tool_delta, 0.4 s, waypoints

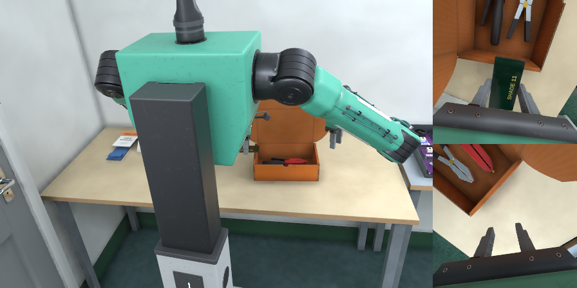R 417 773 1272, 0 100 0, 68 0 73, 41. L 57 804 1338, -1 100 0, -14 0 -99, 50. Base. Camera 925, -5 50 87, 100 9 0

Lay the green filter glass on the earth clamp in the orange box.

R500500500 L666516497501500500496 B500500500
